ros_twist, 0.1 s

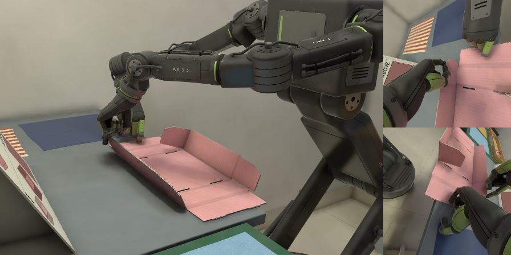R 443 -291 3, -3 -15 -99, 18 97 -15, 28, tips 16 17 107, 16 76 107, 6 44 75, -10 40 66, -21 39 59. L 548 -146 51, -10 14 -99, -55 82 17, 0, tips 33 -78 94, 28 -110 122, 5 -40 64, -10 -37 58, -22 -38 55. Base. Camera 981 828 438, -53 -79 -31, -84 54 3

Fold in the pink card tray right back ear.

right_twist: {linear: {x: 0.000, y: 0.000, z: 0.000}, angular: {x: 0.00, y: 0.00, z: 0.00}}
right_gripper: {position: 0.032}
right_thumb: {thumb_x: 0.000, thumb_y: 0.000, thumb_z: 0.000}
right_index: {index_x: 0.000, index_y: 0.000, index_z: 0.000}
right_middle: {middle_x: 0.000, middle_y: 0.000, middle_z: 0.000}
right_ring: {ring_x: 0.000, ring_y: 0.000, ring_z: 0.000}
right_little: {little_x: 0.000, little_y: 0.000, little_z: 0.000}
left_twist: {linear: {x: -0.074, y: -0.001, z: 0.002}, angular: {x: 0.00, y: 0.00, z: 0.00}}
left_gripper: {position: 0.000}
left_thumb: {thumb_x: 0.000, thumb_y: 0.000, thumb_z: 0.000}
left_index: {index_x: 0.000, index_y: 0.000, index_z: 0.000}
left_middle: {middle_x: 0.000, middle_y: 0.000, middle_z: 0.000}
left_ring: {ring_x: 0.000, ring_y: 0.000, ring_z: 0.000}
left_little: {little_x: 0.000, little_y: 0.000, little_z: 0.000}
cmd_vel: {linear: {x: 0.000, y: 0.000}, angular: {z: 0.00}}
